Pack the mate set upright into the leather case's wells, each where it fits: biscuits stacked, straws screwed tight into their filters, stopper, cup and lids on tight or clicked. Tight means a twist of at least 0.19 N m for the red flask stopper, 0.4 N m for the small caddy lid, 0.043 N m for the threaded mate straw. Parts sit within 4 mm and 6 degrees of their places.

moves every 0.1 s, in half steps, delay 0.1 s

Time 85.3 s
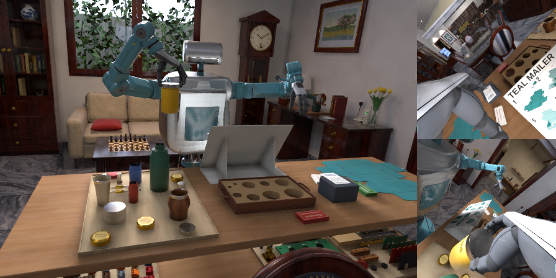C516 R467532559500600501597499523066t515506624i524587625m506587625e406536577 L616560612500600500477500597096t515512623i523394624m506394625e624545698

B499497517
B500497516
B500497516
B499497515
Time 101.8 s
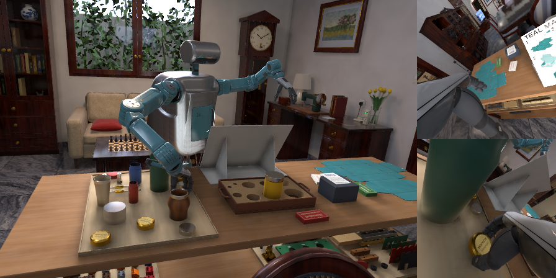C516 R483635519500600500558500581052t515513624i524580625m506580625e429562546 L619560686500600500427500569096t515512623i523394624m506394625e579545764

R523444508500506500500
R551434518500516500500
R581438527500524500500
R600446534500528500500
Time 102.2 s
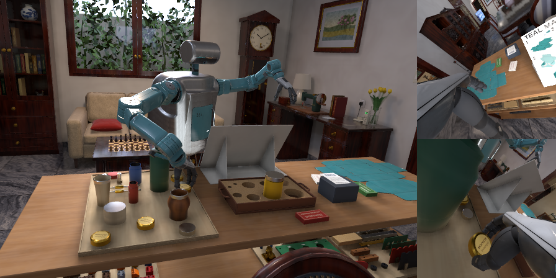C516 R488625521500600500562500578052t515513624i524580625m506580625e427559546 L619560686500600500427500569096t515512623i523394624m506394625e579545764

R610458538500530500500
R613468540500532500500
R613478540501532499500
R616484540501532499500e555514488
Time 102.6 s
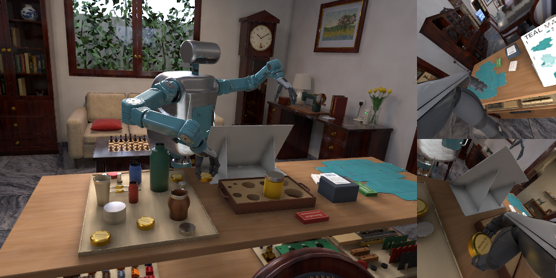C516 R513616530499600500579501561052t515513624i524580625m506580625e435561544 L619560686500600500427500569096t515512623i523394624m506394625e579545764

R616490540500532497500e563512488
R613496540499530499500e568514492
R606506536500530500500e569516496
R597514534501528499500e566516499
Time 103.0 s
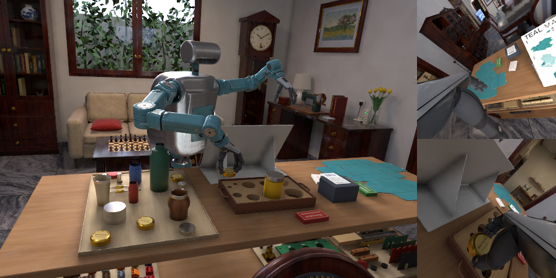C516 R534614537500600500589500545052t515513624i524579625m506580625e445563542 L620560686500600500427500569096t515512623i523394624m506394625e579545763

R580522529500524497500
R564532522499518499500
R546540516500512500500
R524542509500508500500
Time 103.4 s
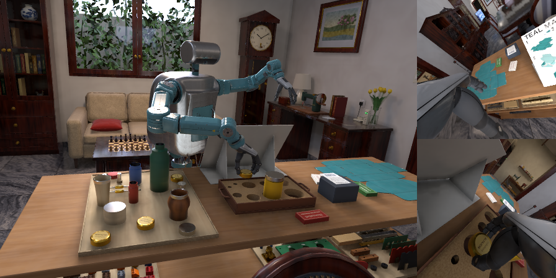C516 R551618544500600500596500529052t515513624i524579625m506580625e458567543 L620560686500600500427500569096t515512623i523394624m506394625e579545763

R510534504
hold
R500504500
hold
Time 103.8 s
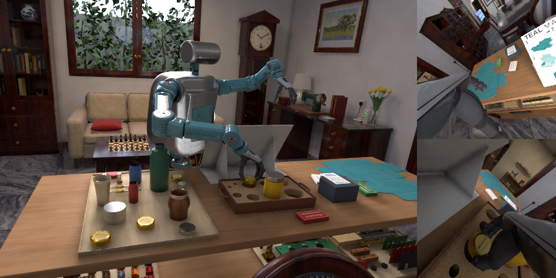C516 R555625545500600500597500526052t515513624i524579625m506580625e461570544 L619560686500600500427500569096t515512623i523394624m506394625e579545763

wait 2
R500510497501500499500
R500518497
R500520497
R500518500
